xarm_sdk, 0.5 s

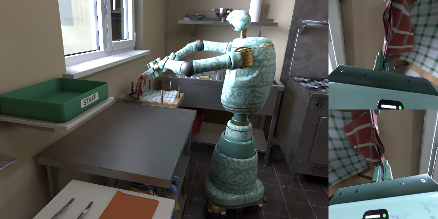R 711 -57 1068, 85 15 -50, 49 9 87, 5. L 714 67 1062, 85 -15 -50, -49 9 -87, 4. Base. Camera 160 1679 1413, 22 -91 -34, -97 -25 3
right.set_servo_cartesian([711.2, -57.3, 1067.7, 120.0, -0.1, 100.2])
right.set_gripper_position(35)
left.set_servo_cartesian([714.1, 67.0, 1061.7, -120.1, -0.1, -100.0])
left.set_gripper_position(31)
base.move(0.0, 0.0, 0.0)

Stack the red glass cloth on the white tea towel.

right.set_servo_cartesian([665.4, -57.6, 1033.8, 120.8, -0.3, 100.2])
right.set_gripper_position(2)
left.set_servo_cartesian([670.9, 66.1, 1028.6, -121.0, -0.3, -99.8])
left.set_gripper_position(3)
